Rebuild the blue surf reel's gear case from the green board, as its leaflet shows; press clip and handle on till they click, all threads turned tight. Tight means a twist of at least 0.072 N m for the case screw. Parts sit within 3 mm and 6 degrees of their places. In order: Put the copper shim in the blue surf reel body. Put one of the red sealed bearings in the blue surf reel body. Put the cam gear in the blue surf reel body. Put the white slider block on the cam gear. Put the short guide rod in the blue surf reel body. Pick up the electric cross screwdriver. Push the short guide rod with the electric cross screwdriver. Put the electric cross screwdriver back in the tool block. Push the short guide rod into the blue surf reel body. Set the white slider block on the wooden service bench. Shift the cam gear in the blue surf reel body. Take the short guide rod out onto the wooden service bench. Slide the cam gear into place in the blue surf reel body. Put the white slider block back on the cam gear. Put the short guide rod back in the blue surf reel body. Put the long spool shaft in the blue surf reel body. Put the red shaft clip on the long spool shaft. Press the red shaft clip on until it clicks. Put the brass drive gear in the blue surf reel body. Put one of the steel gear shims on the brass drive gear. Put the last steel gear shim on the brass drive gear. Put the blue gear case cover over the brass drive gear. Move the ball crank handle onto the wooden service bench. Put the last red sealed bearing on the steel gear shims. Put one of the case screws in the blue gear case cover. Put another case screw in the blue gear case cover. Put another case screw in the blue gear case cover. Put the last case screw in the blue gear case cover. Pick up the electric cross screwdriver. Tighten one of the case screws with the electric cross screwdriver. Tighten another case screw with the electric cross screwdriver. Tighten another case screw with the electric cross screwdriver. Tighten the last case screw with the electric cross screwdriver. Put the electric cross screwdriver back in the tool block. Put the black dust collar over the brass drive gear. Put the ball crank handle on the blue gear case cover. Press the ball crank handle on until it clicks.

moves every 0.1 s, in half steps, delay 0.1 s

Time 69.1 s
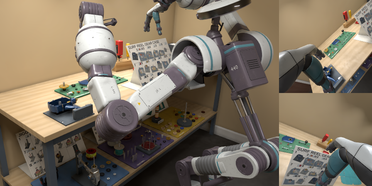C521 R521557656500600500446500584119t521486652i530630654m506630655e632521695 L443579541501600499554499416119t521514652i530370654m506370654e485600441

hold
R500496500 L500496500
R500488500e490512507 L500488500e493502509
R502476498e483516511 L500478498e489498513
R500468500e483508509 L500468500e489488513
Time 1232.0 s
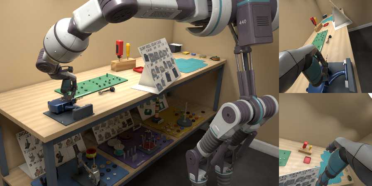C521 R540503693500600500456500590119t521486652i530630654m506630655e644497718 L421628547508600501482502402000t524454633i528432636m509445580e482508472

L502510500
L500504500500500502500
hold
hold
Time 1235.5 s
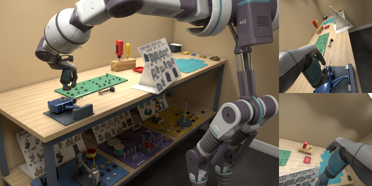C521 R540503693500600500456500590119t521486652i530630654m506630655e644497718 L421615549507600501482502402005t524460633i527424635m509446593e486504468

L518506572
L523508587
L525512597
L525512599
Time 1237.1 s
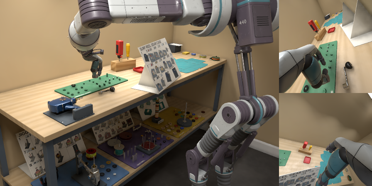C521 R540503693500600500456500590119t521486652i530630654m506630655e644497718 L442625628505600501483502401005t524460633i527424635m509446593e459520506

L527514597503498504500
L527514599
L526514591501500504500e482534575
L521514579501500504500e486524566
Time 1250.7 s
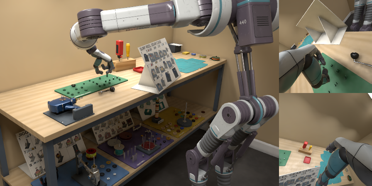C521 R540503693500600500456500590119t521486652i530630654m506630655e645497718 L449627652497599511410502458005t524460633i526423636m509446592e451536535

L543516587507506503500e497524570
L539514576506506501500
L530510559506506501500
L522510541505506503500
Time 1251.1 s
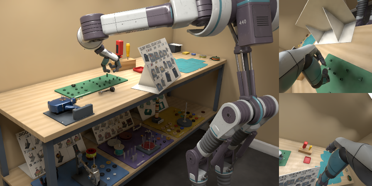C521 R540503693500600500456500590119t521486652i530630654m506630655e645497718 L458630670497599515407503463005t524460633i526423636m509446592e451542550

L510506522
L504502509502502502500
hold
hold
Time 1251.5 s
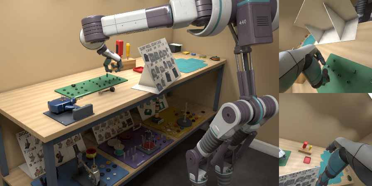C521 R540503693500600500456500590119t521486652i530630654m506630655e645497718 L460632674496599517406502465005t524460633i526423636m509446592e451544555

hold
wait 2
L499524494
L500548488
L500548490
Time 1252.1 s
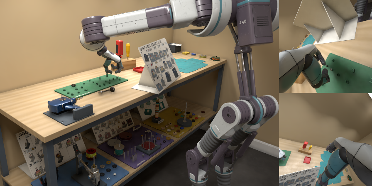C521 R540503693500600500456500590119t521486652i530630654m506630655e645497718 L460637673496598517406502465005t524460633i526423636m509446592e451546555

L502532498
L500516502
L500508500e500496500
L500502498
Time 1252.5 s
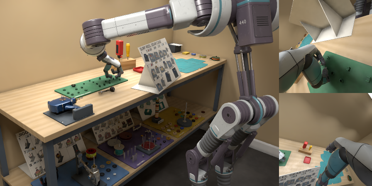C521 R540503693500600500456500590119t521486652i530630654m506630655e645497718 L460641673496598517406502465005t524460633i526423636m509446592e452548555

hold
hold
Lt500496500i500504500
Lt500495500i501506500
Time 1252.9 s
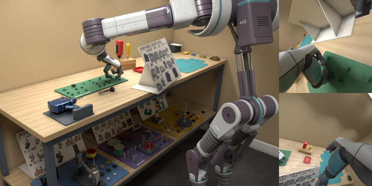C521 R540503693500600500456500590119t521486652i530630654m506630655e645497718 L461641672496598517406502465005t524460633i526423636m509446592e452547555

hold
Lt500497500i501506500
Lt500497500i500506500
Lt500497500i500505500
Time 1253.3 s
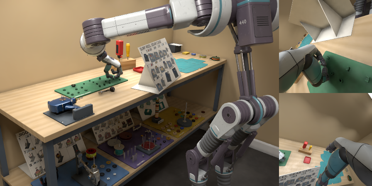C521 R540503693500600500456500590119t521486652i530630654m506630655e645497718 L461641673496598517406502465000t524455633i527430636m509446592e452547555

Lt500501500i500501499
Lt501499498i501503497m500500499
Lt501498498m500500496
Lt501496498i501503498
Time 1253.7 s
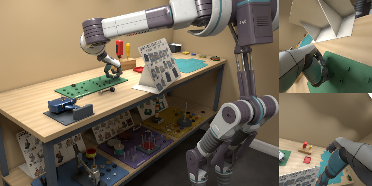C521 R540503693500600500456500590119t521486652i530630654m506630655e645497718 L461641673496598517406502465000t524455633i528432635m509446591e452547555

L500498500i500503499m500500496
L500492500m500500496
L500482500m500500496
L500474502m500500496
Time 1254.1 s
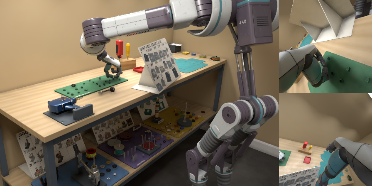C521 R540503693500600500456500590119t521486652i530630654m506630655e645497718 L461640672496598517406502465000t524455633i527432635m509446586e452547555

L500468502
L500464500m500500496
L500470500
L500484500500500498500
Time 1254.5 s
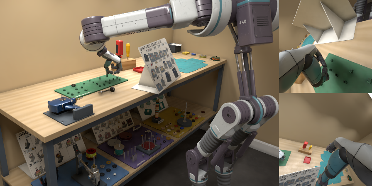C521 R540503693500600500456500590119t521486652i530630654m506630655e645497718 L460632673496598517406502465000t524455633i527432635m509446581e451544553

L500496500m500499498
hold
hold
L497486494500496500500
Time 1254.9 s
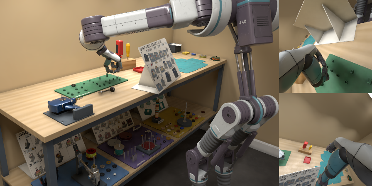C521 R540503693500600500456500590119t521486652i530630654m506630655e645497718 L461632673497598517406503465000t524455633i527432635m509445580e451544553

L495470485498494500500
L487460464498492498500
L479462443498492498500e496464448
L471464424498494498500
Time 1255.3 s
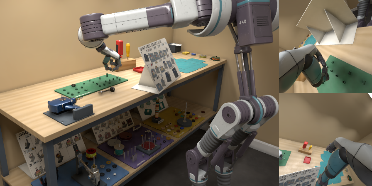C521 R540503693500600500456500590119t521486652i530630654m506630655e645497718 L459626667496599515408503460000t524455633i527432635m509445580e451541549

L467468413498496498500
L463476403498496498500
L463478403498496498500
L463482405
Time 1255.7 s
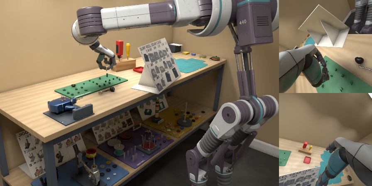C521 R540503693500600500456500590119t521486652i530630654m506630655e645497718 L451619648496599514410502457000t524455633i527432635m509445580e451533532

L464486407498498498500
L463490405
L463490403498498498500
L463492401
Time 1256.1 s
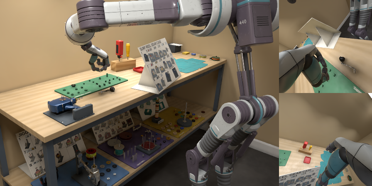C521 R540503693500600500456500590119t521486652i530630654m506630655e645497718 L443616627496599514410503456000t524455633i527432635m509445580e455526516

L462492399498498500500
L463494401498496500500
L463496403
L463496403e524474455
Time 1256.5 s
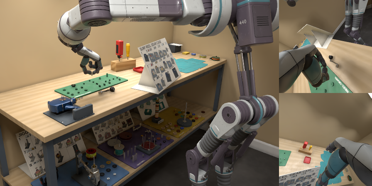C521 R540503693500600500456500590119t521486652i530630654m506630655e645497718 L435615606496599513411503454000t524455633i527432635m509445580e460517503

L463498403498498498500e524480457
L463500403
L461500402
L462504399
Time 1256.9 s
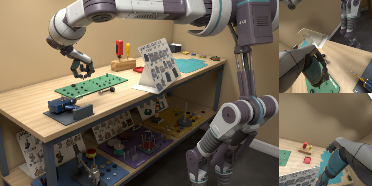C521 R540503693499600500456500590119t521486652i530630654m506630655e645497718 L427614585497599513412503453000t524455633i527432635m509445580e465512493

L463504403498498500500
L465506405
L465508405496498501500
L463510403
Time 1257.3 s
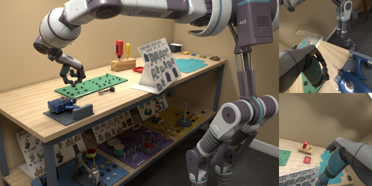C521 R540503693500600500456500590119t521486652i530630654m506630655e645497718 L420615564497599512412503452000t524455633i527432635m509445580e469508487

L463512403498498500500
L464516407
L467520413498498498500
L472526430
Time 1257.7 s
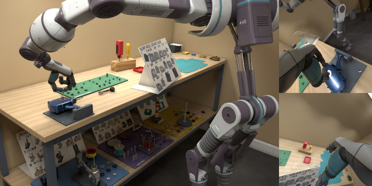C521 R540503693499600500456500590119t521486652i530630654m506630655e645497718 L412618543497599512413503450000t524455633i527432635m509445580e471506485

L480530449
L488524472
L496514489
L500506498
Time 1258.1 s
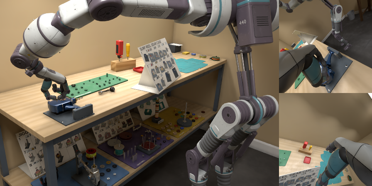C521 R540503693500600500456500590119t521486652i530630654m506630655e645497718 L408623534498599511413504450000t524455633i527432635m509445580e470508487

hold
L500500500498498502500
hold
L500500500500500500500
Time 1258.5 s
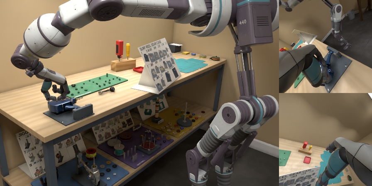C521 R540503693500600500456500590119t521486652i530630654m506630655e645497718 L408624533496599510414502449000t524455633i527432635m509445580e470508487

hold
hold
L500510500
L500520500
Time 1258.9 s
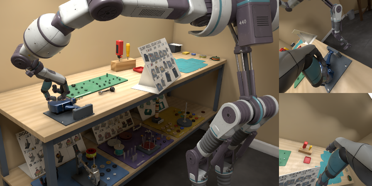C521 R540503693500600500456500590119t521486652i530630654m506630655e645497718 L408624533497599511414503450000t524455633i527432635m509445580e470508487

L500520500
L498514500
L500512500
L500510500
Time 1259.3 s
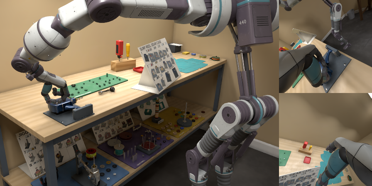C521 R540503693500600500456500590119t521486652i530630654m506630655e645497718 L408628533497599511414503449000t524455633i527432635m509445580e469510488

hold
hold
hold
L500504500
L500508500t499497498i500503499
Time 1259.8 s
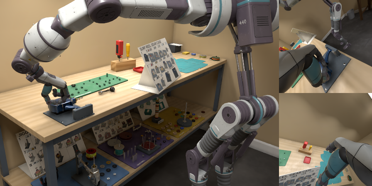C521 R540503693500600500456500590119t521486652i530630654m506630655e645497718 L408629533497599511414503450000t524455633i527432635m509445580e468510489

Lt500499500i500501500
Lt501500500i500499500
Lt501501500
Li500498500
Lt500502500i500498500
Lt499503500i499495500m500501503
